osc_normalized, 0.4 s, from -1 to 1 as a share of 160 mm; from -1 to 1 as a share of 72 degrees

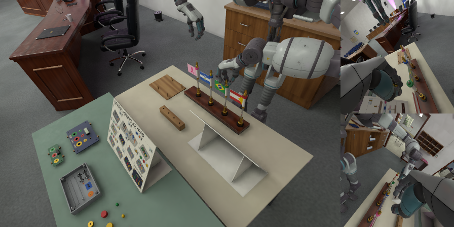R 428 -195 487, 1 0 -100, 0 100 0, 26, tips 22 35 154, 34 81 155, 9 81 155. L 462 83 325, 1 0 -100, -26 97 -1, 0, tips 21 -46 153, 34 -63 154, 8 -71 154. Base. Camera 1125 620 1017, -32 -60 -73, -79 60 -14

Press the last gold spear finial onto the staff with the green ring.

[-0.001, 0.003, 0.006, 0.000, 0.000, 0.000, 0.56, 0.000, 0.000, 0.000, 0.000, 0.000, 0.000, 0.000, 0.000, 0.000, -0.063, -0.090, 0.001, 0.000, 0.000, 0.000, 1.00, -0.005, 0.021, 0.011, 0.002, -0.012, 0.007, 0.002, -0.007, 0.007, 0.000, 0.000, 0.000]
